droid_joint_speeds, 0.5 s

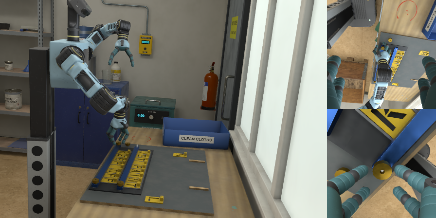R joints 49 41 -90 118 53 -78 -129, 301 -87 54, -5 7 -100, -87 -49 1, 36, tips 19 -26 131, 19 26 131, -19 26 131, -19 -26 131. L joints 149 66 -114 133 -44 80 64, 302 141 444, -1 -34 -94, 100 0 -1, 112, tips 19 66 131, 19 -66 131, -19 -66 131, -19 66 131. Torso joints 847. Base. Camera 330 -1801 652, 12 97 -23, 99 -10 7

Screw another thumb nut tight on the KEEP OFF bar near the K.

[-0.02, 0.00, 0.02, 0.00, -0.01, -0.01, 0.09, 0.75, 0.000, 0.007, 0.000, 0.000, -0.007, -0.002, 0.000, -0.006, -0.001, 0.000, 0.008, -0.002, 0.00, 0.00, 0.00, 0.00, 0.00, 0.00, 0.00, 0.00, 0.000, 0.000, 0.000, 0.000, 0.000, 0.000, 0.000, 0.000, 0.000, 0.000, 0.000, 0.000, 0.000, 0.000, 0.000, 0.000]
